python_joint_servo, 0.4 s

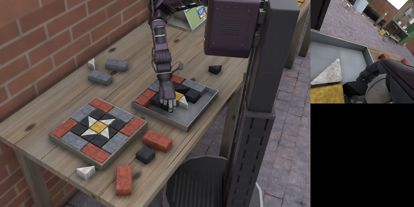R joints 65 27 -120 118 54 -31 -8, 236 39 27, -1 0 -100, -34 94 0, 24, tips 13 21 104, 20 57 105, 5 57 105, -9 36 47, -18 35 43. Torso joints 763. Base. Camera 133 1152 1002, 11 -75 -65, -99 -15 0
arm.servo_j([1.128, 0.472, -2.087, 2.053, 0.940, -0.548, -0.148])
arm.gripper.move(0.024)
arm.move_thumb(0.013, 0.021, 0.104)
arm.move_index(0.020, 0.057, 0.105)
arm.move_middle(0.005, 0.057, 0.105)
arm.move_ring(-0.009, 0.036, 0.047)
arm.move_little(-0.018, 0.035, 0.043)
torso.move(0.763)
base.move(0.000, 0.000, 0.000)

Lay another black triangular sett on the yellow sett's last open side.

arm.servo_j([1.139, 0.476, -2.082, 2.069, 0.946, -0.558, -0.141])
arm.gripper.move(0.036)
arm.move_thumb(0.013, 0.012, 0.105)
arm.move_index(0.020, 0.065, 0.105)
arm.move_middle(0.005, 0.066, 0.105)
arm.move_little(-0.018, 0.034, 0.044)
